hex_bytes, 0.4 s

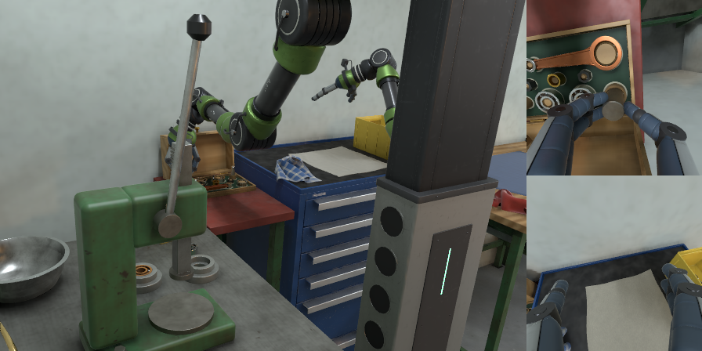R 272 296 1777, -31 64 70, 91 0 40, 126, tips 0 -75 146, 12 74 147, -12 74 147. L -233 525 1530, 5 100 2, -94 5 -33, 20, tips 0 20 145, 12 -17 146, -12 -18 146. Base. Camera 1489, 2 33 95, 100 -6 0

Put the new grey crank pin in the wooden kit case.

8008008008008008000008008008008008008008008008007FD80880D800800800F6080081B80E8007F18098007E880C800800800
